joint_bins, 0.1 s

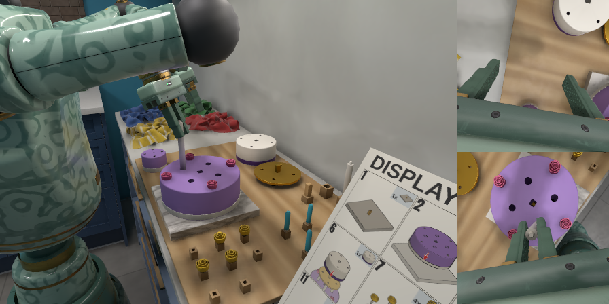R joints 108 16 -93 128 -141 131 -78, 355 -77 201, 31 -26 -92, -64 -77 0, 13. L joints 123 46 -115 127 -125 87 -119, 447 190 192, 34 3 -94, 9 -100 0, 91. Torso joints 342. Base. Camera 256 -721 431, 29 87 -40, 95 -32 -1

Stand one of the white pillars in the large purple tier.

124 128 124 128 124 125 131 0 128 128 128 128 128 128 128 211 128 128 128 128
